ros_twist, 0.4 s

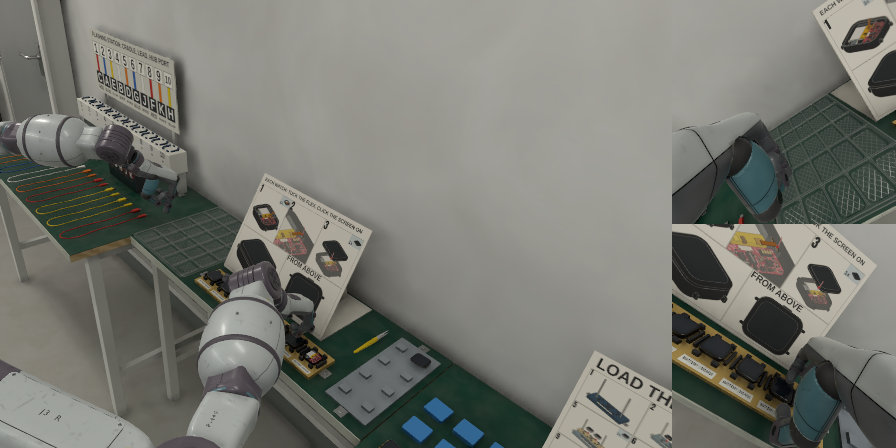R 771 -186 30, 0 -3 -100, 98 19 0, 21, tips 24 29 133, 25 87 135, 8 54 92. L 668 431 117, 0 0 -100, -98 -21 0, 0, tips 30 -54 100, 26 -60 154, 8 -54 93. Base. Camera 302 -979 868, 51 71 -49, 83 -55 8

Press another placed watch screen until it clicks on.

right_twist: {linear: {x: -0.013, y: -0.008, z: -0.027}, angular: {x: 0.00, y: 0.00, z: 0.00}}
right_gripper: {position: 0.022}
right_thumb: {thumb_x: 0.000, thumb_y: 0.000, thumb_z: 0.000}
right_index: {index_x: 0.000, index_y: 0.000, index_z: 0.000}
right_middle: {middle_x: 0.000, middle_y: 0.000, middle_z: 0.000}
left_twist: {linear: {x: 0.000, y: 0.000, z: 0.000}, angular: {x: 0.00, y: 0.00, z: 0.00}}
left_gripper: {position: 0.000}
left_thumb: {thumb_x: 0.000, thumb_y: 0.000, thumb_z: 0.000}
left_index: {index_x: 0.000, index_y: 0.000, index_z: 0.000}
left_middle: {middle_x: 0.000, middle_y: 0.000, middle_z: 0.000}
cmd_vel: {linear: {x: 0.000, y: 0.000}, angular: {z: 0.000}}
